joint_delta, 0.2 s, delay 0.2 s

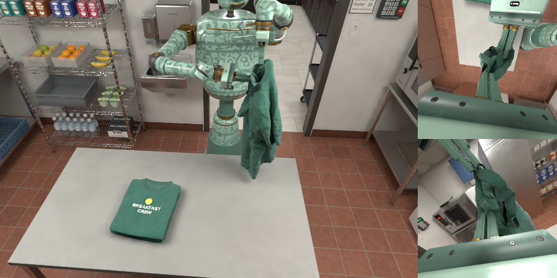R joints 85 29 -78 88 -43 29 -49, 518 67 650, 17 98 -7, 94 -18 -29, 2. L joints 126 2 -100 34 159 -133 159, 548 101 750, 20 1 -98, -95 23 -19, 3. Torso joints 604. Base. Camera 1648 -96 1297, -75 -1 -66, -1 100 0

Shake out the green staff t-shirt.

R604536432526546500704498 L488538511542438545442554 B500500500
